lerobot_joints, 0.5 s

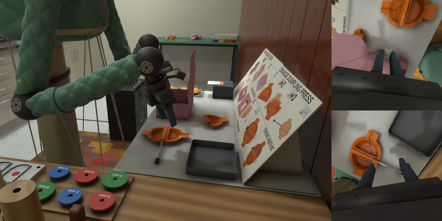R joints -18 12 26 128 31 -101 141, 450 -465 125, 27 13 -95, 48 -88 1, 58. L joints 14 5 -64 117 2 -94 146, 450 -232 144, 36 -27 -89, -90 14 -41, 15. Torso joints 904. Camera 434 -1220 472, 1 92 -39, 100 -1 0
{"right_j1.pos": -17.8, "right_j2.pos": 11.6, "right_j3.pos": 26.1, "right_j4.pos": 128.0, "right_j5.pos": 31.1, "right_j6.pos": -101.4, "right_j7.pos": 140.9, "right_grip.pos": 53, "left_j1.pos": 13.9, "left_j2.pos": 5.3, "left_j3.pos": -64.5, "left_j4.pos": 116.8, "left_j5.pos": 1.7, "left_j6.pos": -94.4, "left_j7.pos": 145.7, "left_grip.pos": 14, "t1.pos": 903.9}

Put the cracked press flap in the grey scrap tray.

{"right_j1.pos": -17.2, "right_j2.pos": -4.2, "right_j3.pos": 20.4, "right_j4.pos": 129.9, "right_j5.pos": 7.7, "right_j6.pos": -86.9, "right_j7.pos": 168.4, "right_grip.pos": 53, "left_j1.pos": 13.9, "left_j2.pos": 5.1, "left_j3.pos": -64.6, "left_j4.pos": 116.7, "left_j5.pos": 1.5, "left_j6.pos": -94.6, "left_j7.pos": 145.7, "left_grip.pos": 13, "t1.pos": 903.5}
